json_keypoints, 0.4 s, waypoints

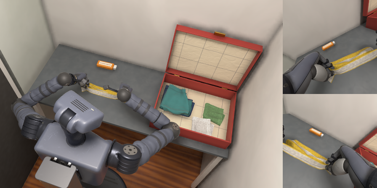R 499 -22 142, 1 23 -97, 100 5 2, 0, tips 14 37 125, 21 52 126, 4 51 125, -12 47 122, -28 49 109. L 488 189 139, 2 -23 -97, -100 -5 -1, 0, tips 15 -39 124, 23 -53 126, 2 -51 125, -13 -47 122, -28 -49 109. Base. Camera -316 -331 1484, 54 12 -83, 31 -95 7
{"right": {"points": [497.5, -49.5, 258.3, 488.7, -22.2, 141.3, 508.7, -21.2, 141.7], "thumb": [14.4, 37.2, 125.2], "index": [21.2, 52.4, 126.3], "middle": [3.7, 51.2, 125.3], "ring": [-12.4, 47.5, 122.1], "little": [-28.1, 49.1, 108.8]}, "left": {"points": [485.1, 216.6, 255.7, 477.8, 188.4, 138.8, 497.8, 189.5, 139.1], "thumb": [14.9, -38.8, 124.5], "index": [22.9, -53.4, 126.5], "middle": [2.3, -51.0, 125.3], "ring": [-12.5, -47.0, 121.8], "little": [-27.7, -48.6, 108.9]}, "base": [0.0, 0.0, 0.000]}

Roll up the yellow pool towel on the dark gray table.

{"right": {"points": [497.9, -57.2, 310.8, 486.8, -21.2, 196.4, 506.8, -20.5, 196.4], "thumb": [19.8, 73.3, 107.6], "index": [19.0, 31.3, 116.9], "middle": [4.6, 42.4, 120.8], "ring": [-12.3, 47.7, 122.0], "little": [-28.0, 49.0, 108.7]}, "left": {"points": [487.4, 227.0, 308.4, 478.6, 189.7, 194.3, 498.6, 190.5, 194.2], "thumb": [19.8, -72.6, 107.4], "index": [18.8, -32.0, 116.5], "middle": [4.3, -42.1, 120.7], "ring": [-12.5, -47.6, 121.7], "little": [-27.5, -49.0, 108.7]}}
